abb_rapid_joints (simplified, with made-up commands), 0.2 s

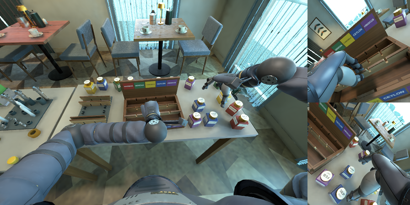R joints 66 84 -60 129 -107 64 -148, 451 -303 174, 0 0 -100, 96 29 0, 96, tips 15 -11 123, 23 106 124, 6 106 125, -10 40 66, -21 39 59. L joints 51 12 -84 120 -6 -110 85, 452 -33 67, 35 1 -94, -93 -7 -35, 2, tips 15 -37 125, 24 -53 126, 7 -54 125, -10 -41 61, -21 -41 55. Torso joints 666. Base. Head -5 51. Camera 126 -7 552, 63 -5 -78, -9 -100 0
T_ROB_R: MoveAbsJ [66.1,83.5,-60.1,129.3,-106.7,64.2,-148.1], v10, fine, tool0;
T_ROB_R: g_MoveTo 96.0;
T_ROB_R: Set_thumb [15.0,-11.2,123.0];
T_ROB_R: Set_index [23.2,105.6,124.3];
T_ROB_R: Set_middle [5.9,105.5,125.3];
T_ROB_R: Set_ring [-10.2,39.9,66.3];
T_ROB_R: Set_little [-21.3,38.7,59.5];
T_ROB_L: MoveAbsJ [50.5,11.8,-83.6,119.6,-6.3,-110.0,85.0], v10, fine, tool0;
T_ROB_L: g_MoveTo 1.7;
T_ROB_L: Set_thumb [14.8,-36.7,124.6];
T_ROB_L: Set_index [23.9,-52.9,126.0];
T_ROB_L: Set_middle [6.8,-54.0,125.5];
T_ROB_L: Set_ring [-10.0,-41.2,60.6];
T_ROB_L: Set_little [-21.1,-40.6,55.2];
Set_torso [665.8];
Set_base [0.0,0.0,0.0];
Set_head [-4.9,50.8];

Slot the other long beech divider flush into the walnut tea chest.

T_ROB_R: MoveAbsJ [66.0,83.6,-60.1,129.4,-106.9,64.0,-148.1], v10, fine, tool0;
T_ROB_R: Set_thumb [14.9,-12.0,123.1];
T_ROB_R: Set_index [22.6,105.7,124.2];
T_ROB_R: Set_middle [5.9,105.3,125.3];
T_ROB_R: Set_ring [-10.0,39.8,66.7];
T_ROB_R: Set_little [-21.0,38.7,59.3];
T_ROB_L: MoveAbsJ [50.8,11.7,-81.9,119.3,-2.5,-110.0,84.7], v40, fine, tool0;
T_ROB_L: g_MoveTo 0.4;
T_ROB_L: Set_thumb [15.5,-43.2,122.8];
T_ROB_L: Set_index [23.4,-50.0,124.3];
T_ROB_L: Set_middle [6.5,-51.5,124.4];
T_ROB_L: Set_ring [-10.2,-41.3,60.2];
T_ROB_L: Set_little [-20.7,-40.6,55.3];
Set_torso [666.9];
Set_head [-4.8,50.7];
